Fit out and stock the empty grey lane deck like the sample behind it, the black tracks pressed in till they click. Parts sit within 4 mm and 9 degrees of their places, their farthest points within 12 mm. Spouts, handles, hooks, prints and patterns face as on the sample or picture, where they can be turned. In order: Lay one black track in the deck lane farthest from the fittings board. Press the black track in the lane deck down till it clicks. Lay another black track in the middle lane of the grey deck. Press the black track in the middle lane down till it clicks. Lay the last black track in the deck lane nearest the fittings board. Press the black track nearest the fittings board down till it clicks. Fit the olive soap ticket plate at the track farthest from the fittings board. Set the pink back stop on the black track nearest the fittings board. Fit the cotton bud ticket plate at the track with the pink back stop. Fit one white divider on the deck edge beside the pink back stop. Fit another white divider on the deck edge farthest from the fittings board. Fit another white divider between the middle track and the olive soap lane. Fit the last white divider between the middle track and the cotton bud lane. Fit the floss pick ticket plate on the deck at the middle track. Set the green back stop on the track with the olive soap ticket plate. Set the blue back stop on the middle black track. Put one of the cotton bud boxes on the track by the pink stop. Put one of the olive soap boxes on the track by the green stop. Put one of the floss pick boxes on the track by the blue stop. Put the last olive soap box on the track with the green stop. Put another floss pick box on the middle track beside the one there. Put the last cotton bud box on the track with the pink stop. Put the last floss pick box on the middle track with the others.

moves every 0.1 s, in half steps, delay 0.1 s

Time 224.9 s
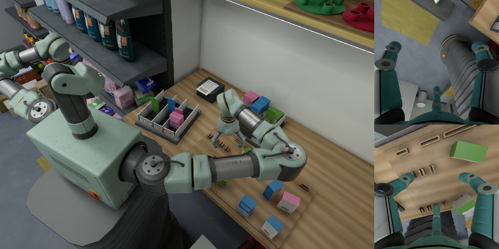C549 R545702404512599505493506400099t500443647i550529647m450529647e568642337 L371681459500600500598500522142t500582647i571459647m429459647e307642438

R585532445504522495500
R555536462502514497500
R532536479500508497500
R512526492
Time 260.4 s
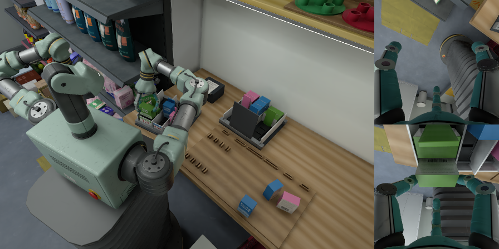C549 R447700452482594471550483415072t500452647i543526647m472516645e506647418 L371681459500600500598500522142t500582647i571459647m429459647e307642439

R502544497
R502534497500500500500
R502526494
R502514497
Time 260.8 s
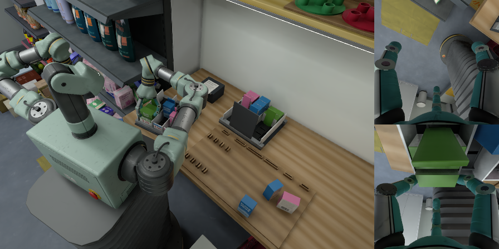C549 R447708452482594470550483415072t500452647i543526647m472516645e506652418 L371681459500600500598500522142t500582647i571459647m429459647e307642439

hold
hold
Rt500508499i491491499
Rt500503500i497496500
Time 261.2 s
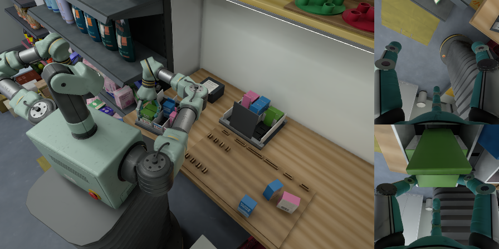C549 R447709452482594471550483415072t500452647i543526647m472516645e506653418 L371681459500600500598500522142t500582647i571459647m429459647e307642439

Rt500499500i501500500m499500500
R501502496t500497500i502500500m498501500
Rt500495500i504501500m497502500
Rt500494500i505501500m496503500
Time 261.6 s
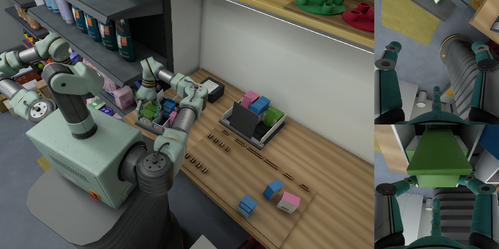C549 R447709452482594471550483415073t500452646i544527646m471517645e506653418 L371681459500600500598500522142t500582647i571459647m429459647e307642439

Rt500486500i512505500m483510501
Rt500484500i514506500m482510501
Rt500483500i516507500m485508501
Rt500482499i517508499m493504500
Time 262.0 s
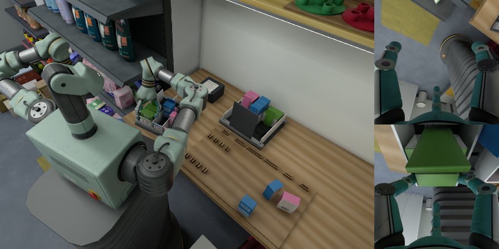C549 R447709452482594471550483415088t500449646i546527647m455526646e506653418 L371681459500600500598500522142t500582647i571459647m429459647e307642439

Rt500484499i517508499
Rt500503500i518508498
R505504497t500509501i519507498
R508490496t500510501i520507498
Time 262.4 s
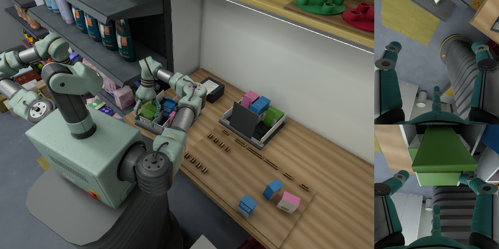C549 R446709452483594470550482415103t500435646i548530647m451528646e505652419 L371681459500600500598500522142t500582647i571459647m429459647e307642439

R509472495500502503500i521508497
R522452485500508500500t500502500i521509497e523480493
R536438467500516497500i499500500e546478483
R559450442497528490500i487494502e577488467
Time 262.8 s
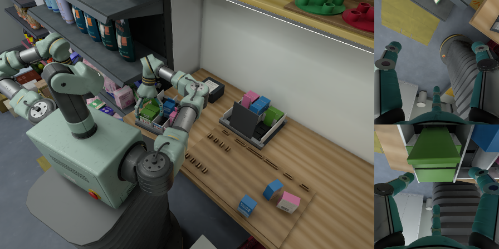C549 R448705451482594471549482414112t500442647i568537645m451528646e507651418 L372681459500600500598500522142t500582647i571459647m429459647e308642439

R582470422498538486500i484492502e599504453
R598488409498544483500i489495501
R604494404496548482500i494497500
R607496404497548482500
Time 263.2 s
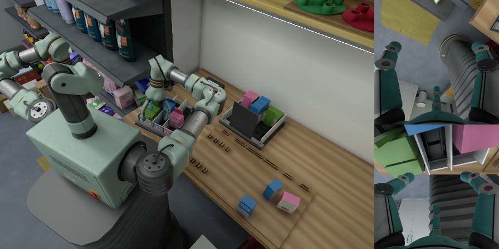C549 R462700440484595474528479406100t500442647i552530647m451528646e522650411 L371681459500600500598500522142t500582647i571459647m429459647e307642439

R606496403495548483500
R604496404497548482500
R603496403497548482500
R604496404497548482500
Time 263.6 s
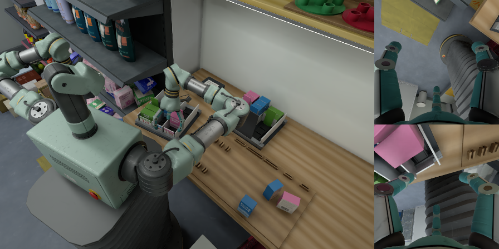C549 R479699424486596476498476403099t500442647i550529647m451528646e541652397 L371681459500600500598500522142t500582647i571459647m429459647e307642438

R604496404497548482500
R604496404497548482500e571502388
R604496404497548482500
R604496404497548482500
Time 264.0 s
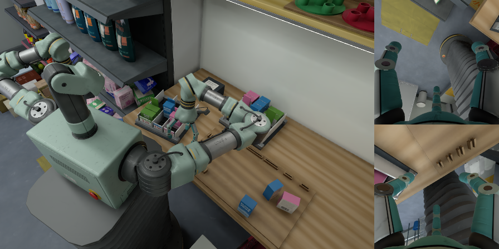C549 R497699408490597478469476408099t500442647i550529647m451528646e555652379 L371681459500600500598500522142t500582647i571459647m429459647e307642438

R606496405497548482500
R606496408497548482500
R608496412497548482500
R613496416497548482500
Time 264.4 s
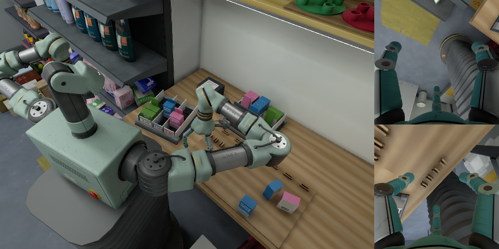C549 R515699393494598479443479421099t500442647i550529647m451528646e564650357 L371681459500600500598500522142t500582647i571459647m429459647e307642438

R615496420498548483500
R617496424500548484500
R620496429501548483500
R623498435501548483500
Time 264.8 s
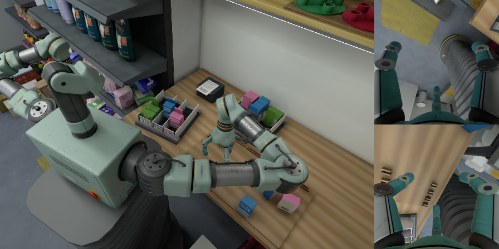C549 R534699380497598480421485440099t500442647i550529647m451528646e568647333 L371681459500600500598500522142t500582647i571459647m429459647e307642438

R627498437501548483500
R628498441502550484500
R628496441502550484500
R629496444504548482500
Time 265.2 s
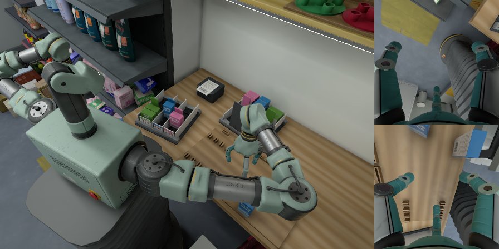C549 R555699370500598481407493465099t500442647i550529647m451528646e566645314 L371681459500600500598500522142t500582647i571459647m429459647e307642438

R625496446504546482500
R611504450504542485500
R592512458502534488500
R561522472502524491500
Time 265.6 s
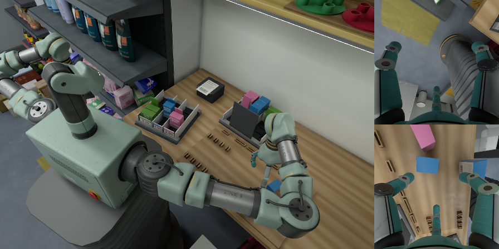C549 R576699362503598483400502491099t500442647i550529647m451528646e563645303 L372681459500600500598500522142t500582647i571459647m429459647e307642438

R532526485
R512520494
R501510498
hold
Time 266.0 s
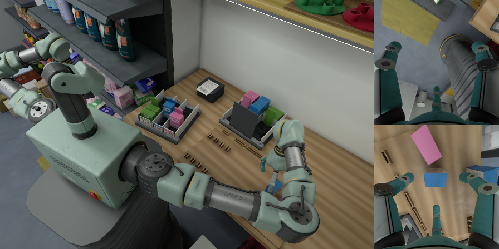C549 R582703359505598483400504499099t500442647i550529647m451528646e562645301 L372681459500600500598500522142t500582647i571459647m429459647e307642438

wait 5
R497498500
hold
hold
hold
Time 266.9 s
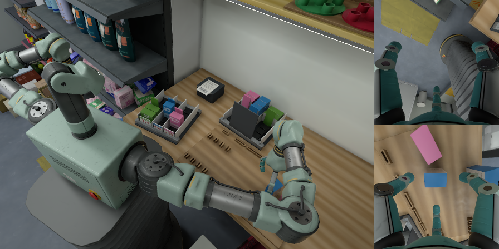C549 R582703359505598483400505498099t500442647i550529647m451528646e562646301 L372681459500600500598500522142t500582647i571459647m429459647e307642438

R499508502t500502500i496498500m504498500
R500520503500502500500t500510500i489494500m511494500
R500528503t500510500
R500528500t500509500i496498500m505497500
